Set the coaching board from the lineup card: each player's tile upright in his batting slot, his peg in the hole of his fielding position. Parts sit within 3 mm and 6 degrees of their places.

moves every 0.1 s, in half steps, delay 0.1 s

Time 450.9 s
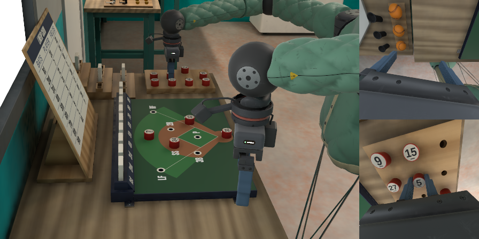C527 R499674676500600500489500599028e603613748 L532623426500600500514500599110e649542382

R502460498
R505450488
R506452472e478484492
R510460441e461484485
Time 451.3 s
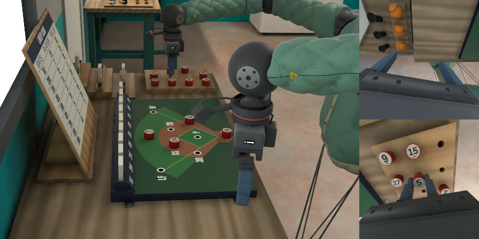C527 R499666675499600500489500599028e602610748 L532623426500600500514500599110e649542382

R514470413
R517482399
R520488391
R520494393e428500465
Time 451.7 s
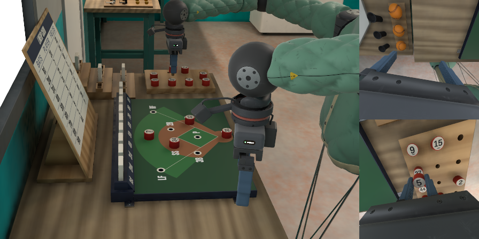C527 R502661655499600501489499599028e590609743 L532623426500600500514500599110e649542382

R520494391e423498458
R520492393e423498456
R518494395 Le486500495
R518494393
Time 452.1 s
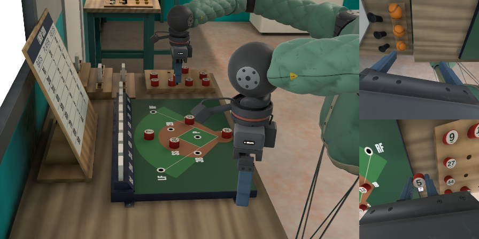C527 R506660631499600501489499599028e574608734 L532624426500600500514500599110e649543382

R518492391498500500500
R520496391
R520492391
R520494395
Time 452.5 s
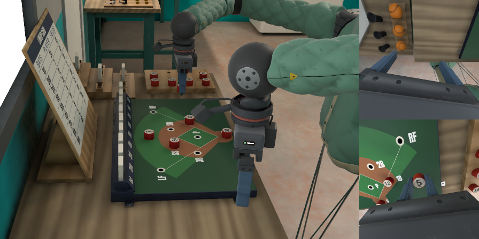C527 R509659607500600500489500599028e556608721 L532623426500600500514500599110e649542382

R520494393
R520494393
R520494391e426494412
R520494395e431494405
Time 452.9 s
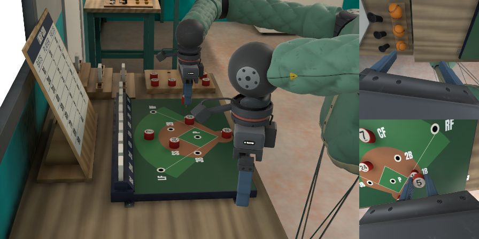C527 R513659583500600500489500599028e540608703 L532623426500600500514500599110e649542382

R520492391e433498403
R518492393
R517494399
R517496407
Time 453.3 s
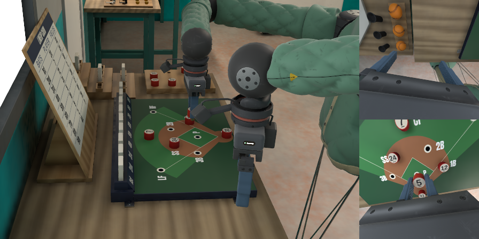C527 R517658558500600500489500599028e526607681 L532623426500600500514500599110e649542383

R516502417
R513504433498502500500
R510506451
R508510473
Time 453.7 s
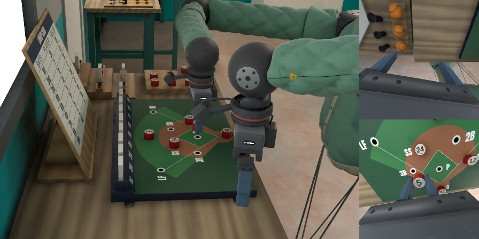C527 R519659541500600500490500600028e520608666 L532623426500600500514500599110e649542383

R505510490
R502510500
R502508502
R502504502
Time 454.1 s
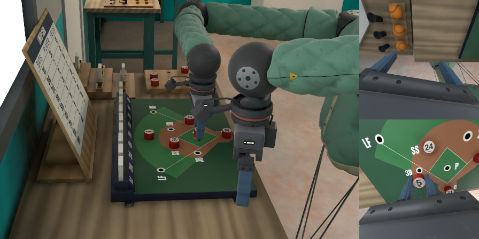C527 R520662538500600500490500600028e519610665 L532623426500600500514500599110e649542383

hold
hold
hold
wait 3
R502496504
